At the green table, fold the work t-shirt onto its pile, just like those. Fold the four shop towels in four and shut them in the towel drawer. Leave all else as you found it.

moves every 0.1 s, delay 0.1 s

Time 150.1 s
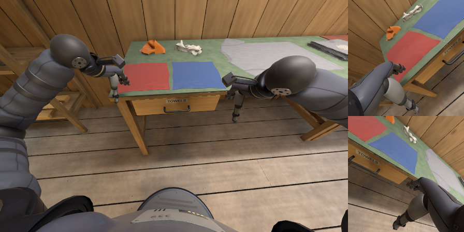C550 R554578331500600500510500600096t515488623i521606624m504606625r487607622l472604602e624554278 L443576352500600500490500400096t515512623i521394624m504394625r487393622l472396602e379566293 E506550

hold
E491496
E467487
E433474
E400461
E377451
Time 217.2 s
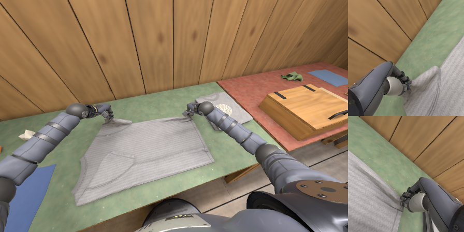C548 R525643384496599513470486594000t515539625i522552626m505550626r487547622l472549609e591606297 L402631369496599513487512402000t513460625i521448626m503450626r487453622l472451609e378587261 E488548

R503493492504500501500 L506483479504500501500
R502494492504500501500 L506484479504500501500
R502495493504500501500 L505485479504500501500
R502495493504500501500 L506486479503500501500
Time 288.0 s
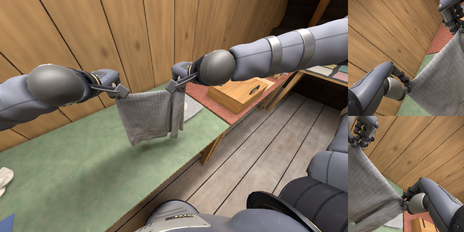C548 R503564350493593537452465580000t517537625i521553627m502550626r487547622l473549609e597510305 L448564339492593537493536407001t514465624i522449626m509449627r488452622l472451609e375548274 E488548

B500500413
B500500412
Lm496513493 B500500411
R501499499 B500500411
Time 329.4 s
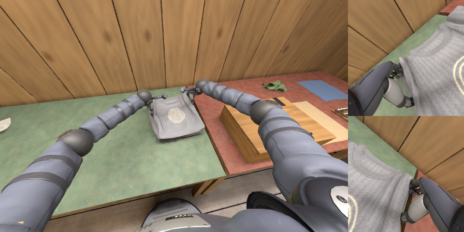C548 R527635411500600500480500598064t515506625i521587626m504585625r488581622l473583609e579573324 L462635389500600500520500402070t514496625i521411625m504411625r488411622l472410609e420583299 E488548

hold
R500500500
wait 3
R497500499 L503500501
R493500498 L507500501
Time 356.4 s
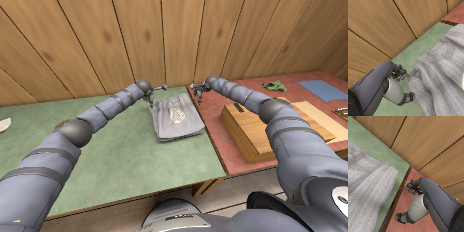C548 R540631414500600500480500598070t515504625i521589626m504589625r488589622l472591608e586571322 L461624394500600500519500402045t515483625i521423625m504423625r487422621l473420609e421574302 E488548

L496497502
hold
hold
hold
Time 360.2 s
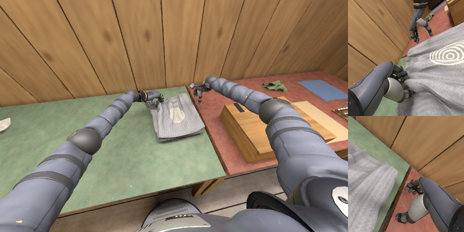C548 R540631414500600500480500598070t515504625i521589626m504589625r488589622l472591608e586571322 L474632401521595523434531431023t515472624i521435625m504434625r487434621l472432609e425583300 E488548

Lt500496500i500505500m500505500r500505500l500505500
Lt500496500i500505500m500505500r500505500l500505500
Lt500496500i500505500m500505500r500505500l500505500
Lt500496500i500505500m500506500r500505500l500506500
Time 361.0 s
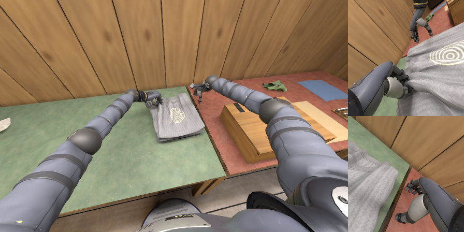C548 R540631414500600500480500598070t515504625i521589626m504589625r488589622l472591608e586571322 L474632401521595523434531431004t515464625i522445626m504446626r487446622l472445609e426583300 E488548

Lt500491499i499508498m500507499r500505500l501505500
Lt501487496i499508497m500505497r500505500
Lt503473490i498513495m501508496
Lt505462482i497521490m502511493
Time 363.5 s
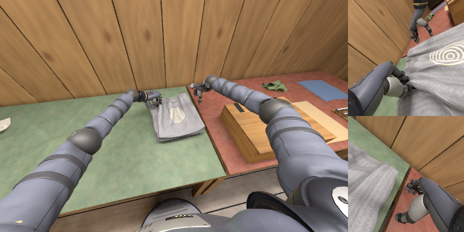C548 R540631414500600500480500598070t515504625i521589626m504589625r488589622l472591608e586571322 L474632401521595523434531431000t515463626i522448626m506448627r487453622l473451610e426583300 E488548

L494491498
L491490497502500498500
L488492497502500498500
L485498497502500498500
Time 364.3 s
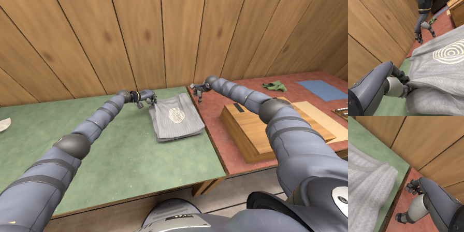C548 R540631414500600500480500598070t515504625i521589626m504589625r488589622l472591608e586571321 L465628399526593528436538433000t515463626i522448626m506448627r487453622l473451610e416586296 E488548

L487503497
L489503497501500499500
L492503498
L494502499500500499500
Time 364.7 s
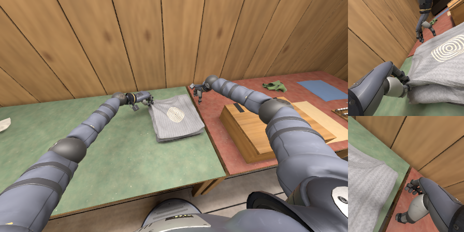C548 R540631414500600500480500598070t515504625i521589626m504589625r488589622l472591608e586571322 L459630398527592529437540434000t515463626i522448626m506448627r487453622l473451610e413588293 E488548

hold
hold
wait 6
L501502501499500502500
L502504502498500503500
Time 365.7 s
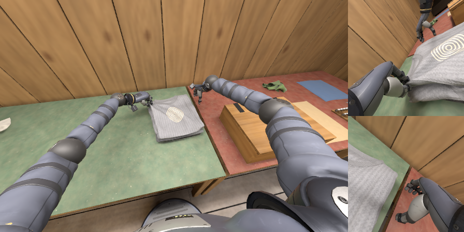C548 R540631414500600500480500598070t515504625i521589626m504589625r488589622l472591608e586571322 L459630398528591529437540434000t515463626i522448626m506448627r487453622l473451610e413588293 E488548

L504505502497500503500
L504505502497500503500
L502504501498500502500
L500501500499500501500
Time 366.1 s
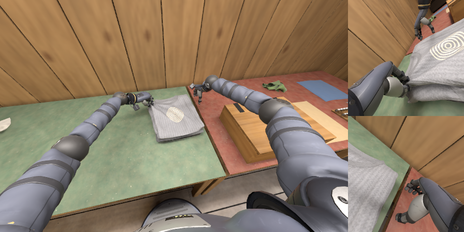C548 R540631414500600500480500598070t515504625i521589626m504589625r488589622l472591608e586571321 L460632399524594525435535432000t515463626i522448626m506448627r487453622l473451610e416586295 E488548

hold
hold
hold
L500500500t505462481i497522490m499513493
Lt503472487i498514493m499507495r500495500l499495500
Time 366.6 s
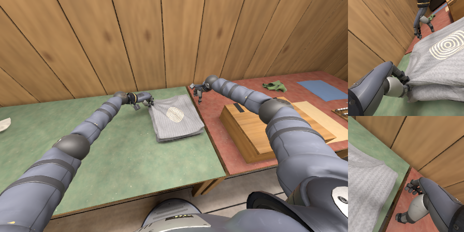C548 R540631414500600500480500598070t515504625i521589626m504589625r488589622l472591608e586571322 L460632399523594525435534432000t515463626i522448626m506448627r487453622l473451610e416586295 E488548

Lt502492496i499499498m499495498r499486502l498485501
Lt501507499i499489500m501491498r500484500l499480501
Lt501510499i500486500m501488499r501489500l500487500
Lt501512500i500488499m501489500r501493499l501494499
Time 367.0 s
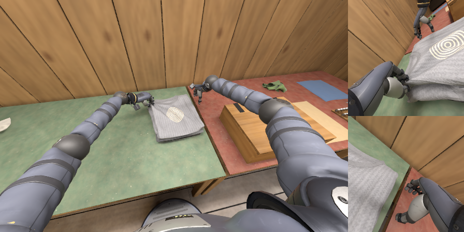C548 R540631414500600500480500598070t515504625i521589626m504589625r488589622l472591608e586571322 L460632399523594525435534432004t514462624i521443626m504443625r487442623l471439610e416586295 E488548

Lt500507500i500495499m500494501
Lt500502500i500500499m500499500r500497500l501499499
Li500502500m500501500
Lt500499500
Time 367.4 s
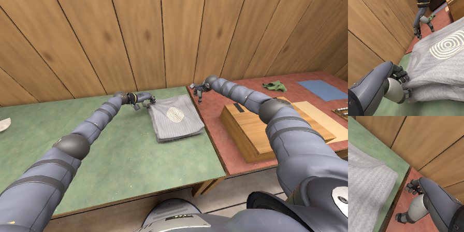C548 R540631414500600500480500598070t515504625i521589626m504589625r488589622l472591608e586571322 L460632399523594525435534432023t515472624i521435625m504434625r488434622l473432609e416586295 E488548

hold
L500500500
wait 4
L500495500498500501500
L500490500497500503500
L500485500496500505500
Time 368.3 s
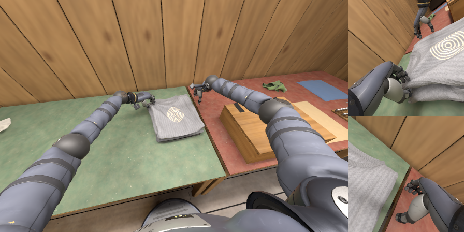C548 R540631414500600500480500598070t515504625i521589626m504589625r488589622l472591608e586571321 L460631399522595523435532431023t515472624i521435625m504434625r488434622l473432609e416585296 E488548

L498482500495500505500
L496480499495498505500
L494481497495497504500
L492483494496495503500
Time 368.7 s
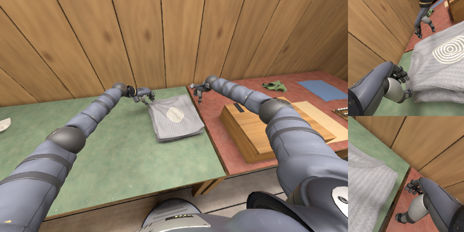C548 R540631414500600500480500598070t515504625i521589626m504589625r488589622l472591608e586571321 L458623398514598516434522428023t515472624i521435625m504434625r488434622l473432609e413578298 E488548

L491483493496493503500
L490485492497491502500e480488495
L489486491498490502500
L488489490498489501500
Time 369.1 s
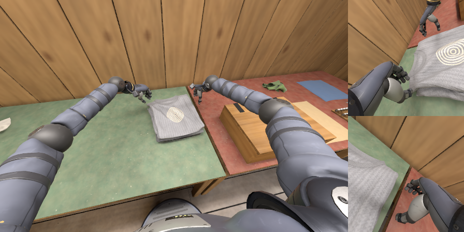C548 R540631414500600500480500598070t515504625i521589626m504589625r488589622l472591608e586571322 L454617395509599514443516419023t515472624i521435625m504434625r488434622l473432609e405573296 E488548

L488489490498489501500
L488491490498490501500
L490493491499491500500
L492495493500493500500
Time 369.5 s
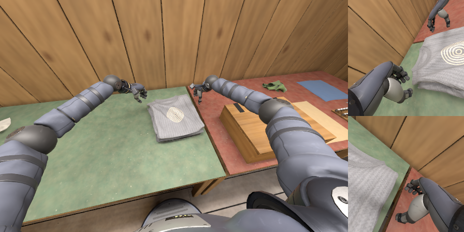C548 R540631414500600500480500598070t515504625i521589626m504589625r488589622l472591608e586571322 L449613391506599513454514412023t515472624i521435625m504434625r488434622l473432609e400571293 E488548

L494497495500495500500
hold
hold
L500500500
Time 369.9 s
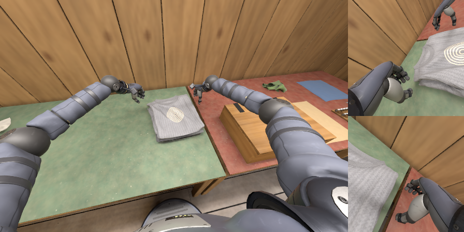C548 R540631414500600500480500598070t515504625i521589626m504589625r488589622l472591608e586571322 L447612389506599513460514410023t515472624i521435625m504434625r488434622l473432609e396570291 E488548

hold
R500498499t500503500i500498500m500496500r500496500l500494501 L499499499500499500500t500503500i500497500m500497500r500497500l500497500
R500491497500499500500t500511500i500490500m500488500r500488500l500487501 L496497491498497501500
R499483495500498500500m500488500l500487500 L493494482496496502500
R499474490500497500500t500510500i500490500m500488500r500488500l500490500 L489490471494494502500
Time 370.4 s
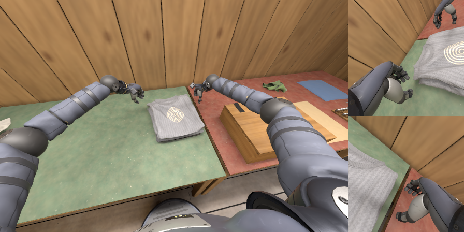C548 R540629413500600500480500598057t515510625i521584626m504582625r488582622l473582610e587570321 L446611387504599511462512408028t515475624i521432625m504432625r488432622l473430609e395570290 E488548

R499468486500496500500t500510500i500488500m500489500r500489500l500492500 L486488464493492502500e477489484
R500467483500496500500t500509500i500489500m500495500r500495500l500495500 L484488461493492502500e475487481
R500472480500496500500t500508500i500493500m500495500r500495500l500496500 L484490460494493502500
R500478476500496500500i500497500 L483495459496493501500
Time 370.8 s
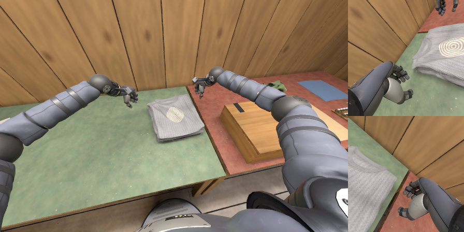C548 R540616407500600500474500597034t515522625i521570626m504571625r488571622l472572609e593565319 L440607372501600503472503404028t515475624i521432625m504432625r488431622l473429609e386566284 E488548

R500484473499496500500t500502499i500497499 L482497459498493500500
R500487470499496500500t500501500i500499500 L481499459499494500500
R501488466500496500500 L481500459499495500500
R502490461500496500500i500501500e525491481 L481500460499495500500
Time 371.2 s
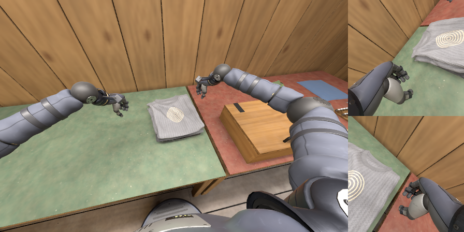C548 R540609395500600500469500595028t515525624i521568626m504568625r488569622l472571609e602563314 L432606354500600501481501402029t515475624i521432625m504431625r488431622l473429609e375565272 E488548

R503491458499496500500 L482500461499495500500
R503492457499496501500 L482500463500496500500e483492465
R503493457499496501500 L483499466500496500500
R504495456499496500500 L483500468499497500500
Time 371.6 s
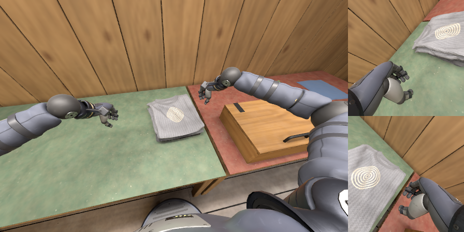C548 R541605377500600501463499593028t515525625i521568625m504568625r488569622l472571609e612559305 L424605338500600501488501401029t515475624i521432625m504431625r488431622l473429609e367563257 E488548

R504496456499496500500 L484500470499497500500
R504497456500497500500 L485500472
R504498456500497500500 L486500474500498500500
R503498460 L487500477
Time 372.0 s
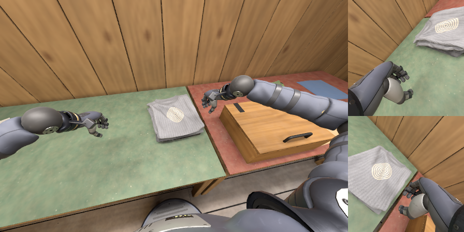C548 R543604359500600501459499591028t515525625i521568625m504568625r488569622l472571609e621557295 L418605326500600500492500400029t515475624i521432625m504431625r488431622l473429609e362560242 E488548

R503499466499498500500 L489500481
R502500474499498500500 L492500487
R502500482 L495500491
R501500492 L497500496499499500500
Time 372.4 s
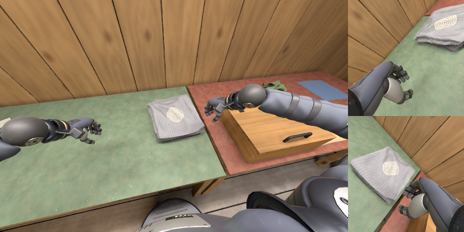C548 R544603345500600501456499590028t515525625i521568625m504568625r488569622l472571609e626555286 L414605319500600501493501400029t515475624i521432625m504431625r488431622l473429609e360557232 E488548

R500500498 L499500499
L500500501500500500500
hold
hold
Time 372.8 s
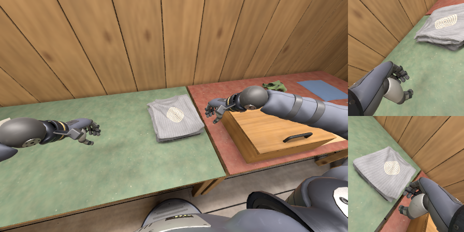C548 R544603344500600500456500590028t515525625i521568625m504568625r488569622l472571609e627555284 L413605318500600500494500400029t515475624i521432625m504431625r488431622l473429609e360557230 E488548

hold
R500495500e500493500 L500495499e500494500
R500487500e500485500 L500487500e500486500
R500479500e500480500 L500479500e500479500
R500476499e500478500 L500476499e500477500
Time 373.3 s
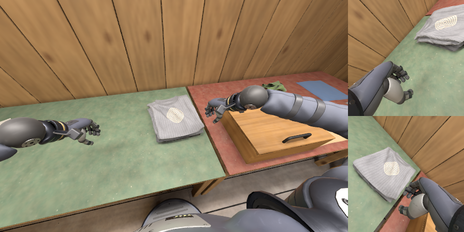C548 R544603344500600500456500590028t515525625i521568625m504568625r488569622l472571609e627555284 L413605318500600500494500400029t515475624i521432625m504431625r488431622l473429609e360557230 E488548

R500477499e500478500 L500477499e500479500
R500483500e500481500 L500483500e500481500
R500491500e500488500 L500491501e500489500
Le501496502
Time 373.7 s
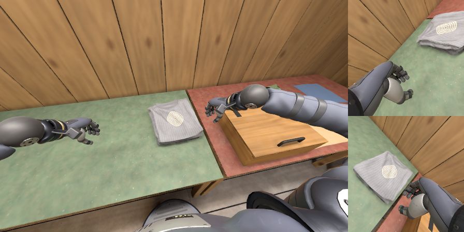C548 R544602344500600500456500590028t515525625i521568625m504568625r488569622l472571609e627554285 L413605318500600500493500400029t515475624i521432625m504431625r488431622l473429609e360556230 E488548

hold
hold
hold
hold
L500500499 B500500502
